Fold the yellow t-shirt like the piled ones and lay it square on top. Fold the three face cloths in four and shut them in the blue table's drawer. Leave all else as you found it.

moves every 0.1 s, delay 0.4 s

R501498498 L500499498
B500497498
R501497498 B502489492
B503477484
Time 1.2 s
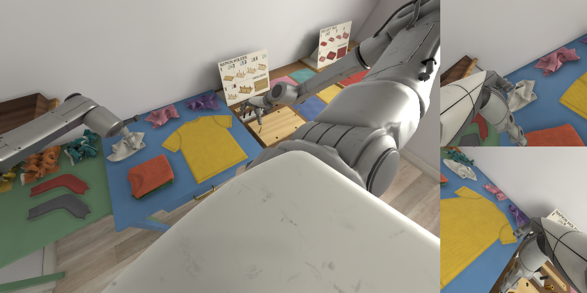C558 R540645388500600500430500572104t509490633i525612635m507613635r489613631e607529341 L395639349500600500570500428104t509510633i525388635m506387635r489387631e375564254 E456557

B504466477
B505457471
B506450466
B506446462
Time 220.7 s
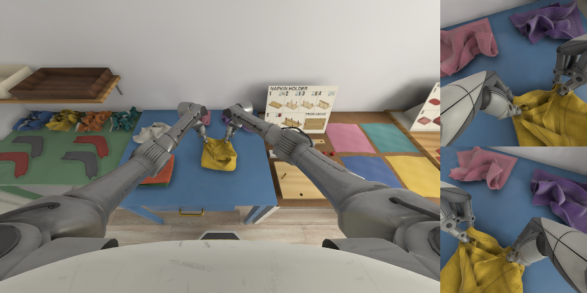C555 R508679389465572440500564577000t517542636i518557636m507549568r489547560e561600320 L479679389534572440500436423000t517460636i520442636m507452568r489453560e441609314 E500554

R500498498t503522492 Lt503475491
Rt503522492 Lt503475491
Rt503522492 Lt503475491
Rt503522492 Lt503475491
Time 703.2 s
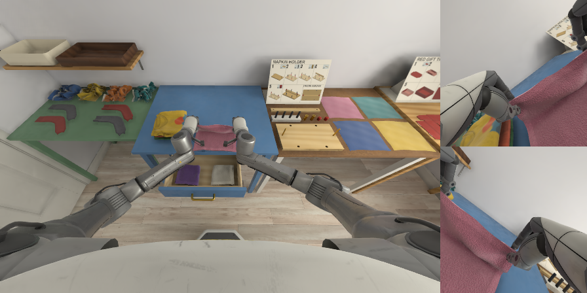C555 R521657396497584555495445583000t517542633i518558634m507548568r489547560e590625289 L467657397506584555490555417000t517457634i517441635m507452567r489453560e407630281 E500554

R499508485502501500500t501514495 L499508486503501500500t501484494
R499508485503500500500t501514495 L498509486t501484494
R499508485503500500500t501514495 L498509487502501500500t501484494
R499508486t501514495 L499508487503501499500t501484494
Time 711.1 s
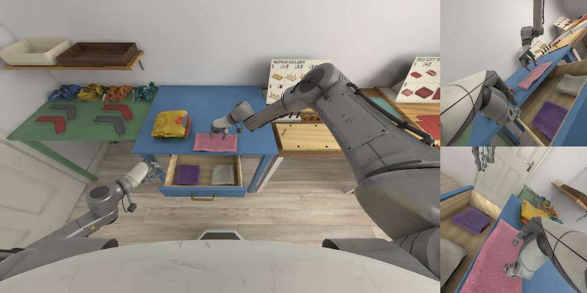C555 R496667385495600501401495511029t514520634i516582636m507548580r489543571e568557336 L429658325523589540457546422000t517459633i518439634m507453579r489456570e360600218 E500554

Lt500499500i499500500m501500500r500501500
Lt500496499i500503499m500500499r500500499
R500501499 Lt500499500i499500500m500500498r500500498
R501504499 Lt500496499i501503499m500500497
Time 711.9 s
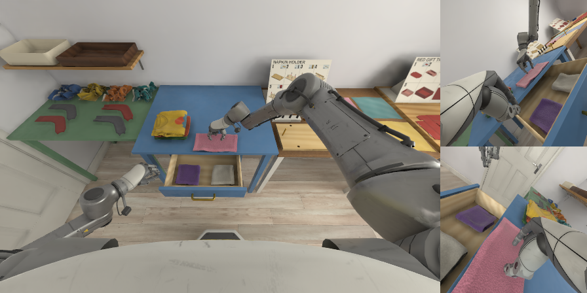C555 R494670386496600500400496505029t514520634i516582636m507548580r489543571e561563335 L427658322523589539455545423000t518456633i518442634m507453578r489456569e358597216 E500554

R500506499e497512497 Lm500500502
R500502499500500500500 Lm500500502r500500501
Lm500500502
hold
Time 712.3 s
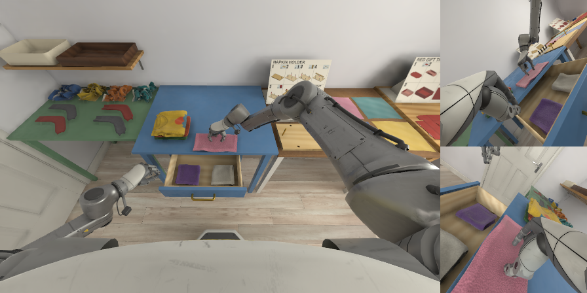C555 R494674386497600500400497505029t514520634i516582636m507548580r489543571e561568334 L427658322523589539455545423000t517457634i518441635m507453577r489457569e358597216 E500554

R501499499
R501500499
hold
R501501499
hold
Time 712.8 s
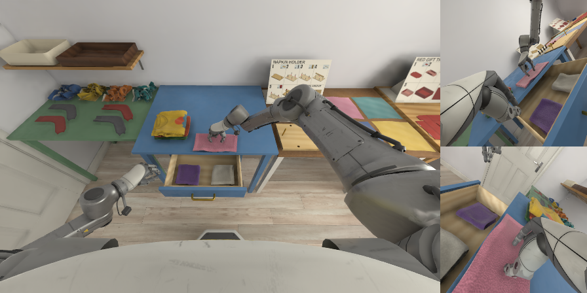C555 R494675386497600500400497505029t513520634i516582636m507548580r489543571e561570334 L427658322523589539455545423000t517459634i517440635m507453580r489457571e358597216 E500554

hold
R501501499
Rt500503500i500497500
Rt501508499i501492499m500499498r500500499
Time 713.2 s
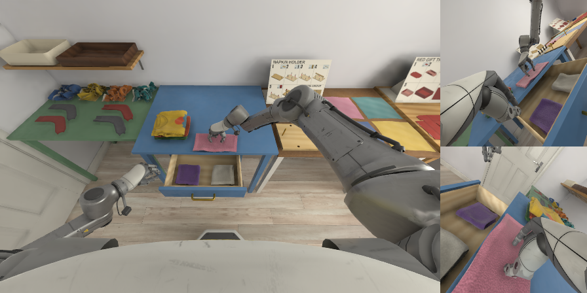C555 R494675386497600500400497505029t513520634i516582635m507548580r489543571e561571334 L427658323523589539455545423000t517459634i517440635m507453580r489457571e358597216 E500554

R501501499t501514498i501487498m500500496r500500497
Rt501514498i501488498
R501501498t500507499i500494499m500500497r500500497
R501501498t500502500i500499500m500500497r500500497
Rt499499501m500500497r500500497
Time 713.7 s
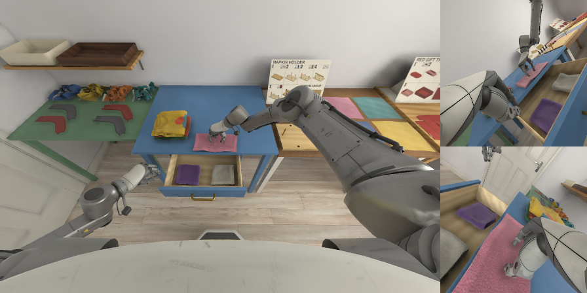C555 R494676386497600500400497505027t514521634i516580635m507547579r489543571e560571334 L427658323523589539455545423000t517459634i517440635m507453580r489457571e358597216 E500554

R501501498i499502501m500500497r500501497
Rt499498501m500500499r500501499
Rt499495501i499504501m500500502r500500502
Rt499492501i500506501m499501504r500499506
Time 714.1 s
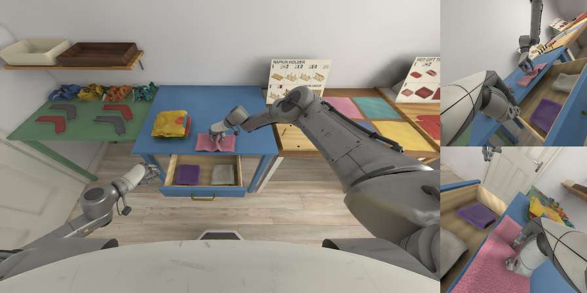C555 R494676386497600500400497505011t516532633i517570634m507547575r489543567e560571334 L427658323523589539455545423000t517459634i517440635m507453580r489457571e358597216 E500554

Rt499492501i500507501m499500505r500499506
Rt499491501i500506501m500501504
R502502499t498491501i499505500
Rt498491501m500500502
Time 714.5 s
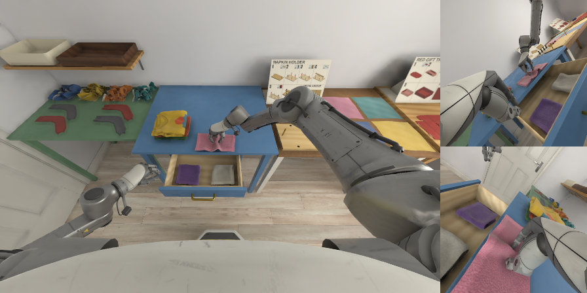C555 R494676386497600500400497505013t515531633i516572635m507547574r489544566e560571334 L427658323523589539455545423000t517459634i517440635m507453580r489457571e358597216 E500554

R502501499
Rt499498500i500501500m500499502
Rt501506499i501494499m500499500r500500499
Rt501514498i501487498m500500497r500500497
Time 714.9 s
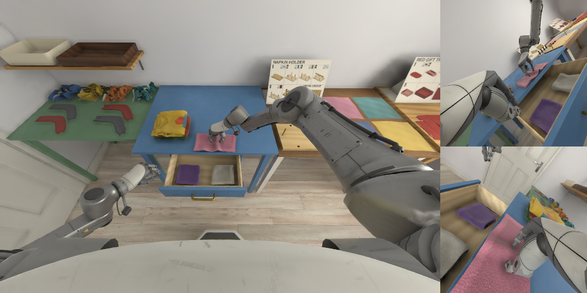C555 R494676386497600500400497505021t515526634i516579635m507548578r489543571e560571334 L427658323523589539455545423000t517459634i517440635m507453580r489457571e358597216 E500554

Rt502519496i502482496m500500496
Rt501516496r500500497
R501501498t500510497m500500497r500500497
Rt499502501i500499501m500500497r500500497
R501501498t499498502i500502502m500500497r500500497
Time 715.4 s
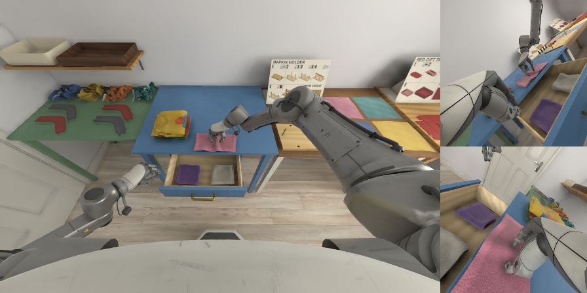C555 R494676386497600500400497505017t515528633i517575635m507547579r489543570e560571334 L427658323523589539455545423000t517459634i517440635m507453580r489457571e358597216 E500554

Rt498496502i499503502m500500497r500501497
Rt499497501i499502501m500500497
R501502499t499497501i499502501m500501499r500502499
Rt499496501i499502501m500500501r500501501
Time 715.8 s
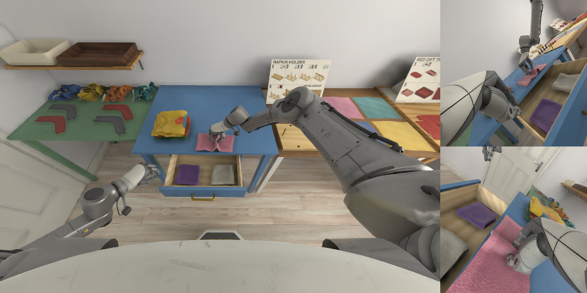C555 R494676386497600500400497505000t517540631i518565632m507547574r489543566e560571334 L427658323523589539455545423000t517459634i517440635m507453580r489457571e358597216 E500554

Rm500500502r500500502
Rt498493502i499504501m500501503r500499504
Rt498491502i499506501m500501505r500499506
Rt498490502r500499506
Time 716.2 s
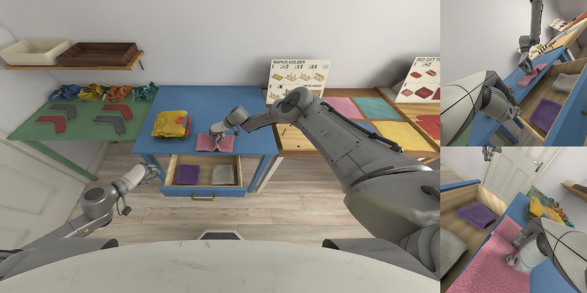C555 R494676386497600500400497505002t517539632i517566634m507548571r489545563e560572334 L427658323523589539455545423000t517459634i517440635m507453580r489457571e358597216 E500554

Rt498489502i499506501m499500504
R502502499t498489502i500505501
Rt498489502i500505501m500500502
R502502498t498489501i500505501m500500502
Rt498492501i499502501
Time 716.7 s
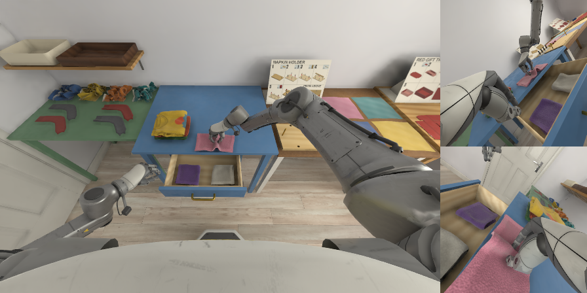C555 R494676386496600500400496505007t516536633i516570635m507548576r489544569e560572334 L427658323523589539455545423000t517459634i517440635m507453580r489457571e358597216 E500554

Ri499500500m500499501
R502502499t500502501i500496500m500499501
Rt501506499i501493498m500499500
Rt501513497i502486496m500500497r500500497
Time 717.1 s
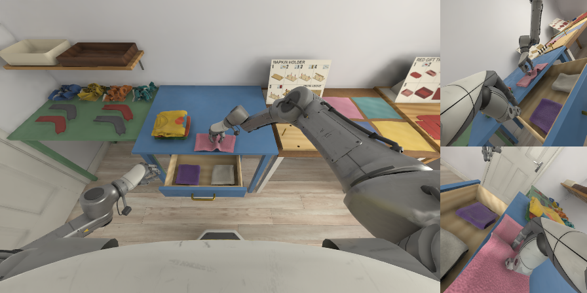C555 R494676386497600500400497505015t515530634i517573636m507548579r489543571e560571334 L427658323523589539455545423000t517459634i517440635m507453580r489457571e358597216 E500554

Rt502518495i503482495m500500496
Rt501515496i502486496r500500497
Rt500510497m500500497r500500497
Rt500510497i501491497m500500497r500500497
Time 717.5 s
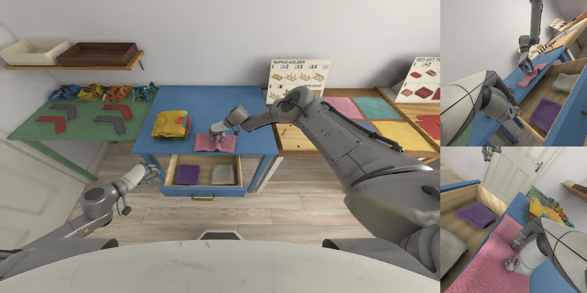C555 R494676387497600500400497505012t515531634i517570635m507547580r489543571e560571334 L427658323523589539455545423000t517459634i517440635m507453580r489457571e358597216 E500554

R501501498t500510497m500500497r500500497
R501502498t500509497m500500497r500501497
Rt500507498i501493498m500500497r500501497
Rt500505499i501495499m500500497r500501497
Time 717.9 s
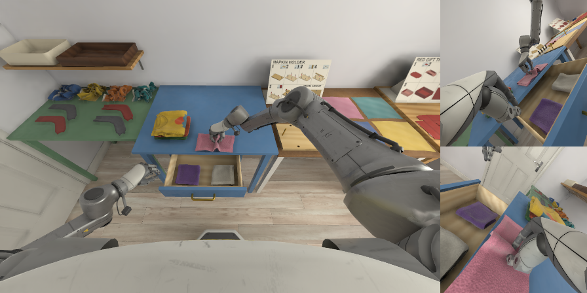C555 R494676386497600500400497505000t517539632i518561633m507547575r489544567e560571334 L427658323523589539455545423000t517459634i517440635m507453580r489457571e358597216 E500554

Rt500503500i500497500m500500497
Rt500508498i501492498m500501498r500501498
Rt500510497i501491497m500501498
Rt501513496i502489496r500502499
Rt501513496i502488496m500501499
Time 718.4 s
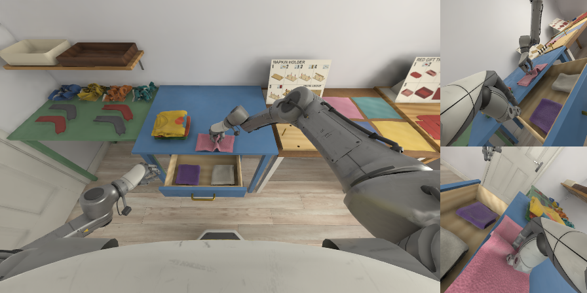C555 R494676386497600500400497505000t517539632i518561634m507547571r489545563e560572334 L427658323523589539455545423000t517459634i517440635m507453580r489457571e358597216 E500554

Rt501513496
Rt501513496
Rt501513495i502487495
Rt501514495
Rt501514495
Rt501514495
Rt501514495
Rt501514495
Rt501514495
R501501498t501514495
Rt501514495
Rt501514495
Rt501514495
Rt501514495
Rt501514495
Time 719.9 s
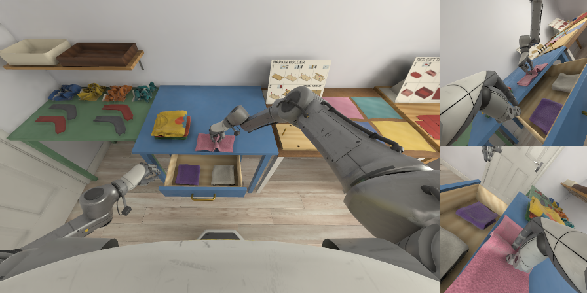C555 R494676386497600500400497505000t517540633i518560634m507549568r489547560e560571334 L427658323523589539455545423000t517459634i517440635m507453580r489457571e358597216 E500554

R501498498t501514495
R501491498t501514495e504497501
R501485499t501514495e507492501
R501482499t501514495
R501481498t501514495
R501481499t501514495
R501482499t501514495
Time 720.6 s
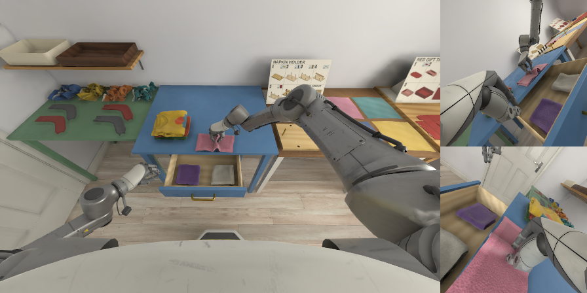C555 R494674386497600500400497505000t517540633i518560634m507549568r489547560e562570334 L427658322523589539455545423000t517459634i517440635m507453580r489457571e358597216 E500554

R501482499t501513495
R501482499t501513495
R501482499t501513496
R501481499t501513496
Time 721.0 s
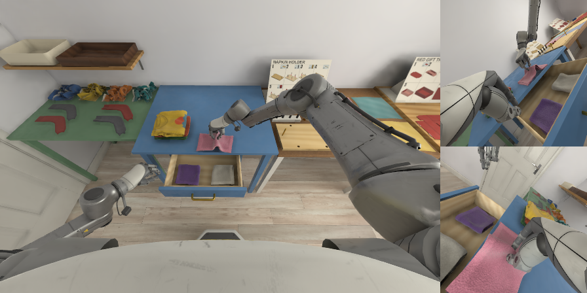C555 R494666386497600500400497505000t517540633i518560634m507549568r489547560e564564335 L427658322523589539455545423000t517459634i517440635m507453580r489457571e358597216 E500554

R501481499t501513496
R501482499t501514495
R501483498t501514495
R501482499t501514495
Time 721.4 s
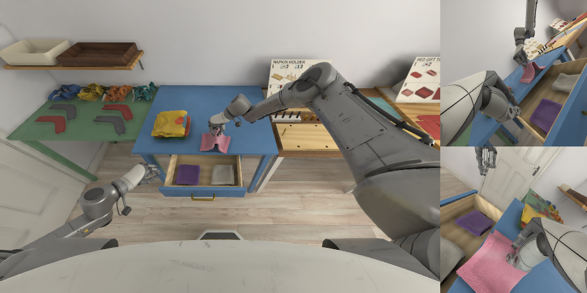C555 R494659386497600500400497505000t517540633i518560634m507549568r489547560e566557336 L427658322523589539455545423000t517459634i517440635m507453580r489457571e358597216 E500554

R501482499t501514495
R501481499t501514495
R501482498t501514495
R501486499t501514495
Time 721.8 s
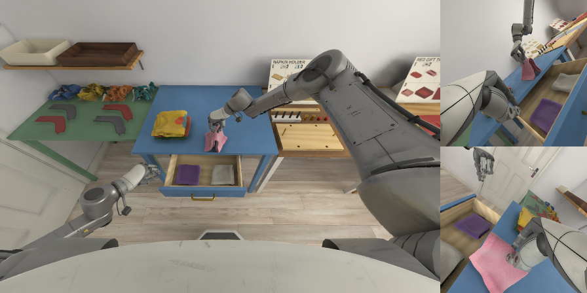C555 R494652386497600500400497505000t517540633i518561634m507549568r489547560e568550336 L427658322523589539455545423000t517459634i517440635m507453580r489457571e358597216 E500554

R501493499t501514495
Rt501514495
Rt501514495
Rt501514495
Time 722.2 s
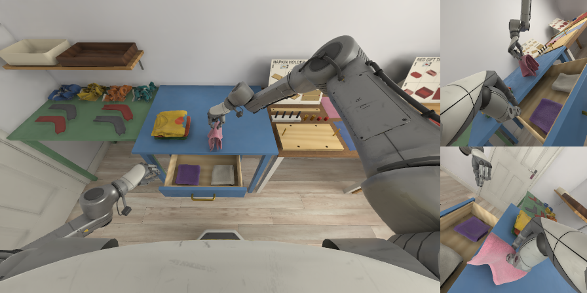C555 R494644386497600500400497505000t517540633i518561634m507549568r489547560e569544336 L427658322523589539455545423000t517459634i517440635m507453580r489457571e358597216 E500554

Rt501514495
Rt501514495
R502499498t501514495
Rt501514495
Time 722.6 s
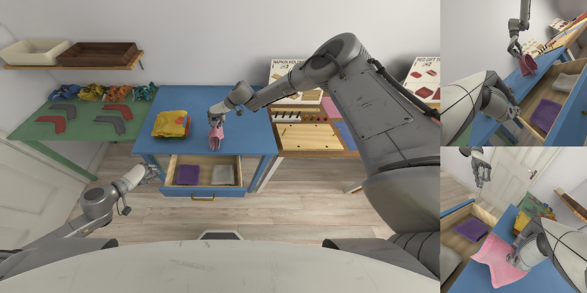C555 R494644386497600500400497505000t517540633i518561634m507549568r489547560e569543336 L427658322523589539455545423000t517459634i517440635m507453580r489457571e358597216 E500554

Rt501514495
Rt501514495
Rt501514495
Rt501514495
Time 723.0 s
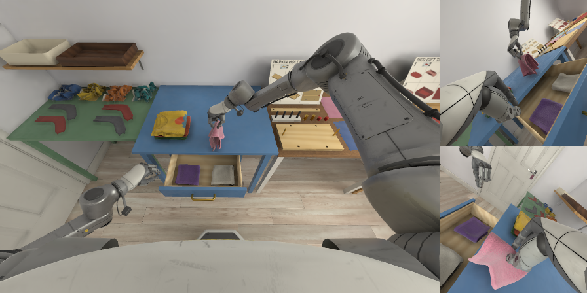C555 R494644386497600500400497505000t517540633i518561634m507549568r489547560e569543336 L427658322523589539455545423000t517459634i517440635m507453580r489457571e358597216 E500554

Rt501514495
Rt501514495
Rt501514495
Rt501514495
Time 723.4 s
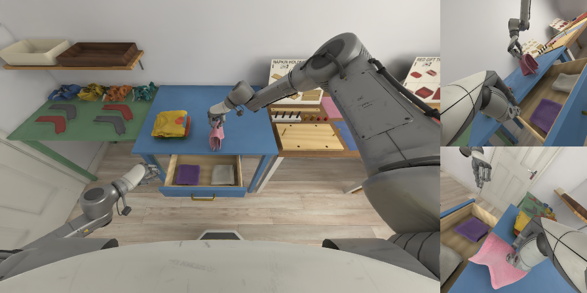C555 R494644386497600500400497505000t517540633i518561634m507549568r489547560e569543336 L427658322523589539455545423000t517459634i517440635m507453580r489457571e358597216 E500554

Rt501514495
Rt501514495
Rt501514495
Rt501514495
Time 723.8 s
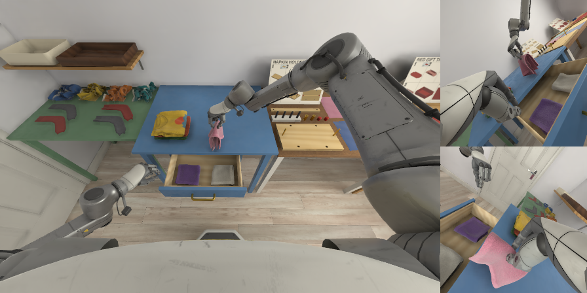C555 R494644386497600500400497505000t517540633i518561634m507549568r489547560e569543336 L427658322523589539455545423000t517459634i517440635m507453580r489457571e358597216 E500554

Rt501514495
Rt501514495
Rt501514495
Rt501514495
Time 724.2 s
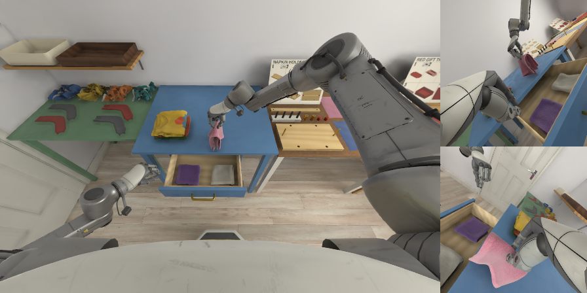C555 R494644386497600500400497505000t517540633i518561634m507549568r489547560e569543336 L427658322523589539455545423000t517459634i517440635m507453580r489457571e358597216 E500554

Rt501514495
Rt501514495
Rt501514495
R506499496t501514495
R515498490t501514495
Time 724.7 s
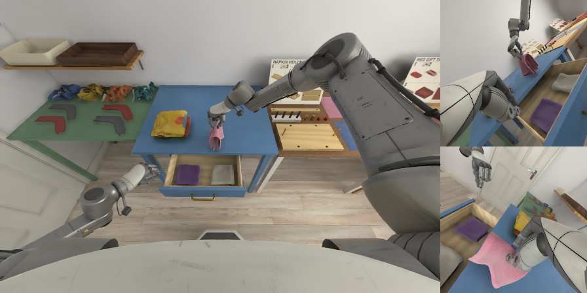C555 R494644386497600500400497505000t517540633i518561634m507549568r489547560e569543336 L427658322523589539455545423000t517459634i517440635m507453580r489457571e358597216 E500554

R522498487t501514495
R524497485t501514495
R524498485500500499500t501514495
R523498485t501514495
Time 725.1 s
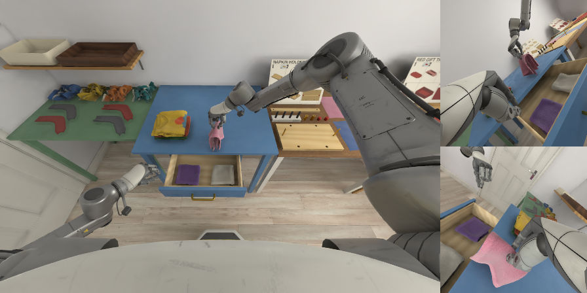C555 R496644385497600500400497505000t517540633i518561634m507549568r489547560e570542336 L427658322523589539455545423000t517459634i517440635m507453580r489457571e359597216 E500554

R522499485499500499500t501514495
R523499484499500499500t501514495
R523499484t501514495
R523498484t501514495
